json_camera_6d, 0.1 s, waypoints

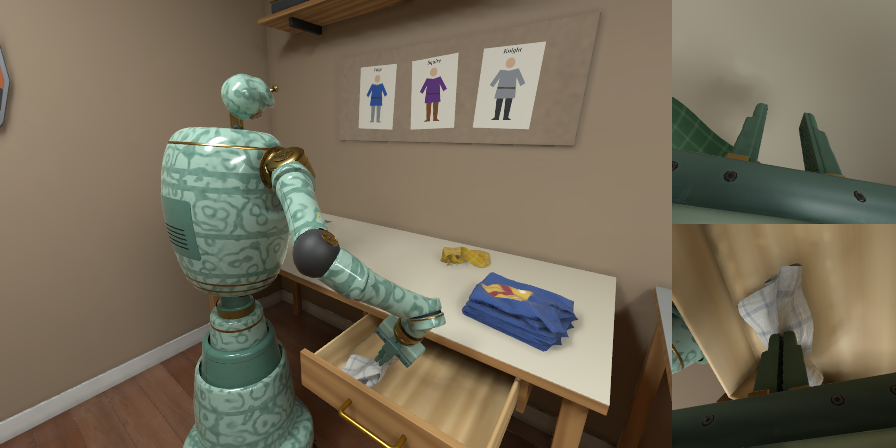R 117 349 829, -39 73 57, 65 65 -39, 2. L -146 -47 1476, 35 84 41, -36 52 -77, 34. Base. Camera 1320, -1 -96 -29
{"right": {"position": [0.117, 0.349, 0.829], "rotation": [0.658, -0.216, 0.722, 0.647, 0.653, -0.394], "gripper": 0.002}, "left": {"position": [-0.146, -0.047, 1.476], "rotation": [0.866, -0.126, -0.484, -0.357, 0.523, -0.774], "gripper": 0.034}, "base": [0.000, 0.000, 0.000]}

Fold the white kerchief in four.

{"right": {"position": [0.132, 0.370, 0.820], "rotation": [0.658, -0.212, 0.723, 0.631, 0.679, -0.375], "gripper": 0.005}, "left": {"position": [-0.146, -0.046, 1.476], "rotation": [0.866, -0.126, -0.484, -0.356, 0.523, -0.774], "gripper": 0.034}, "base": [0.000, 0.000, 0.000]}
